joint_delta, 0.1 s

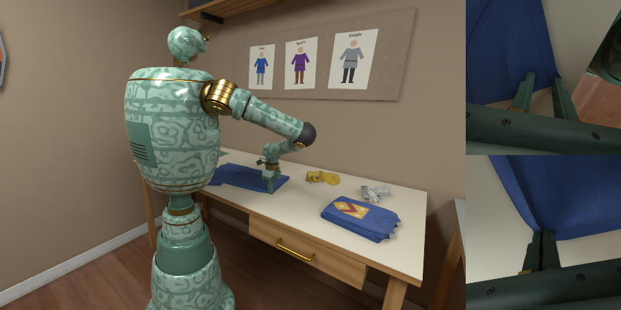R joints 59 50 -95 102 80 -77 -12, 374 -250 815, 0 0 -100, 100 9 0, 2. L joints 53 32 -106 120 68 -94 43, 229 103 814, 0 -1 -100, -99 -11 0, 26. Torso joints 407. Base. Camera -534 -789 1320, 72 63 -29, 66 -75 -1

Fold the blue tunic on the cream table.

R498498500495498503497501 L521500505521542473517514
